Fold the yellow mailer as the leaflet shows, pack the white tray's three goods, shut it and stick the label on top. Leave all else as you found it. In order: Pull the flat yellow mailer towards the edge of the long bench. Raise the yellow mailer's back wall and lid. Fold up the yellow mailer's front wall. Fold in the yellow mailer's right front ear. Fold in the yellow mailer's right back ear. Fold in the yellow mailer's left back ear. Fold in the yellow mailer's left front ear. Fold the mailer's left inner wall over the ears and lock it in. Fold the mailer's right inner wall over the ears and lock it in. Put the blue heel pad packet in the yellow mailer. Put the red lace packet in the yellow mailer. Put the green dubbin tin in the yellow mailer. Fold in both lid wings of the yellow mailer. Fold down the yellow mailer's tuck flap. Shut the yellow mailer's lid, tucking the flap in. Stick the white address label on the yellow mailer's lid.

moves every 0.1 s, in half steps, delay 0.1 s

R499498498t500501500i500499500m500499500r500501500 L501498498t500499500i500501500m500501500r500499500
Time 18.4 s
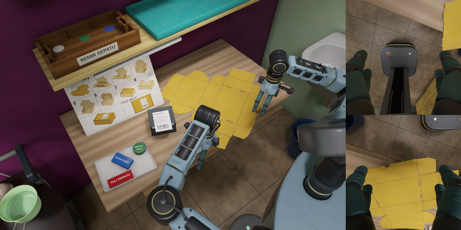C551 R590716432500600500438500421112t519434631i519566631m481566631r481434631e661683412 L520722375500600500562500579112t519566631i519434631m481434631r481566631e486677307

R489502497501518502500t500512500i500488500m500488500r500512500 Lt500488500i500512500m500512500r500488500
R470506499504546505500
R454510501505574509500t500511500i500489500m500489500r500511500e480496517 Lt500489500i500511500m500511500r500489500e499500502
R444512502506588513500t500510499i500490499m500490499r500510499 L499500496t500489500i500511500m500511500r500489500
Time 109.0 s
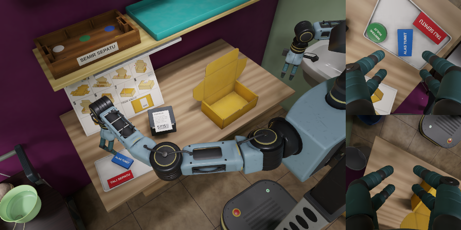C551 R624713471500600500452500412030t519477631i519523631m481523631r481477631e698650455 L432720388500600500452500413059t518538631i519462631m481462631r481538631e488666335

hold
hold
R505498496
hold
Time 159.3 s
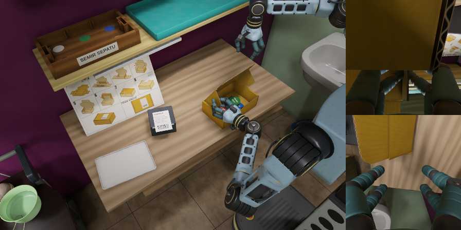C551 R574688482500600500435500576059t519462631i519538631m481538631r481462631e647631459 L538727443439507579421502439000t518511629i519498629m481496631r481509630e548722327

R399510409e407520449
R426514422
R452516433
R481518443501500502500
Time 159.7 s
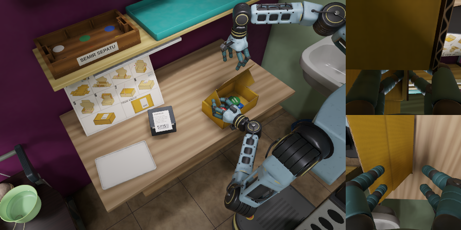C551 R557690468501600500441501581059t519462631i519538631m481538631r481462631e632634451 L538727443439507579421502439000t518511629i519498629m481496631r481509630e548723327

R497520449
R509526455
R515532460
R519538467
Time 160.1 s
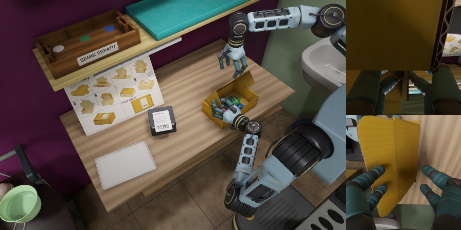C551 R555693459500600500441500581058t519463631i519538631m481538631r481463631e632633451 L538727443439508579421502439000t518511629i519498629m481496630r481509630e548722327

R520544471t500498500r500498500
R518550478t500497500e507504508 L500496500500500500500t500484493i500521486
R514554483
R508556491r500497500
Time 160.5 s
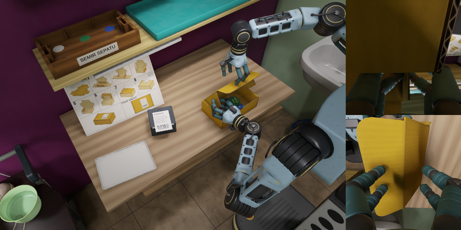C551 R558700454500600500441500581058t519464631i519538631m481538631r481463631e634633452 L538728443439507579421502439000t518511630i519498630m481497630r481509630e548722326

R503556497t500496500
R499556504
R495552510t500499500r500496500 Lt500488495i500516490m500526483r500476486
R495542512t500501500 Lt500496498i500506497m500509495r500491496
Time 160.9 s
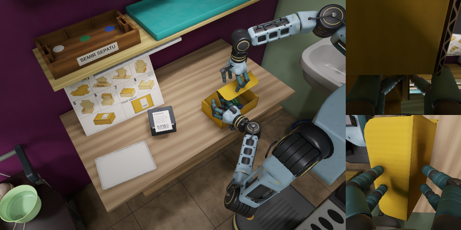C551 R558708454500600499441501581061t519460631i519538631m481538631r481463631e632637453 L538727443439507579421501439000t519511630i519498629m481496630r481509630e547722326

R497528509 Lt500501500i500499500m500499500r500501500
R501512504t500502500 Lt500503500i500497500m500497500r500503500
R505494496r500497501 Lt500505500i500495500m500495500r500505500
R510476491r500498501 Lt500509500i500485500m500486500r500508500
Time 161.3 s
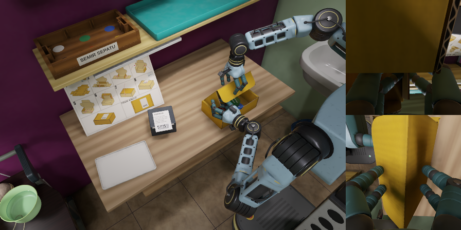C551 R557712455500600499441501581060t519462631i519538631m481538631r481461630e632639454 L538727443439507579421502439002t519514630i519495630m481493631r481512631e548722327

R513460488r500499501e511472497 Lt500506501
R513452488r500500501 Lt500501501i500489501m500491500
R512454490r500501500
R508466493r500502500 Lt500499500
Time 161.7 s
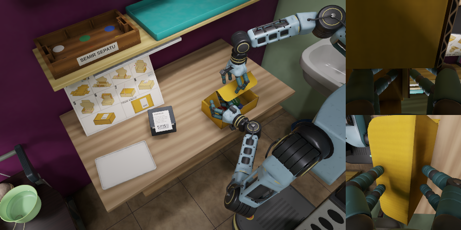C551 R558707453500600500441500581060t519462631i519538631m481538631r481459631e633636453 L538727443439507579421502439021t519520631i519483630m481482631r481518631e548723327

hold
hold
Rr500501500 L505498496
Rr500501500 L514498483
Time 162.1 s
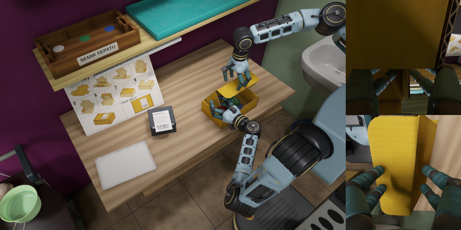C551 R559703453500600500441500581059t519462631i519538631m481538631r481461631e634633453 L538727443439507579421502439022t519519631i519481631m481481631r481519631e548723327

L529498464
L545498440
L558496422t500504500i500496500m500496500r500504500
Rr500502500 L556496416e505486440
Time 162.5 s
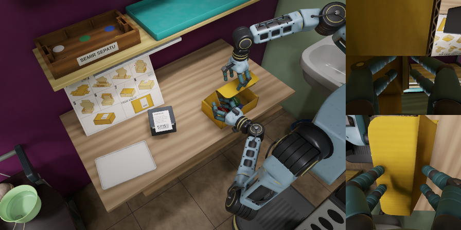C551 R559703453500600500441500581059t519462631i519538631m481538631r481461631e634633453 L541727438439508579421502439022t519519631i519481631m481481631r481519631e548722323

L541494421501502498500
L503492428500512485500
L461490434500524473500
L425488447498536459500
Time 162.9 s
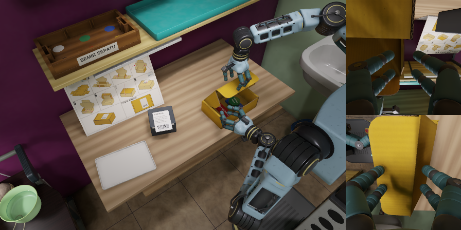C551 R559703453500600500441500581059t519462631i519538631m481538631r481462631e634633453 L548727425441509580420503440029t519523631i519478631m481477631r481523631e548719313

L407486463496542451500
L410488498481540445500
L421494528469536445500
L433496556463532446500
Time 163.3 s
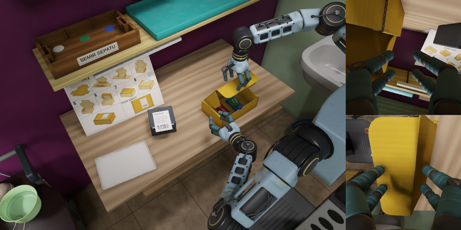C551 R559703452500600500441500581059t519462631i519538631m481538631r481462631e634633453 L534726420467527590412526460030t519523631i519477631m481477631r481523631e524691301

L442498570463530448500
Rr500500499 L445498575466528450500
L448498576469528453500
L448500576469528453500
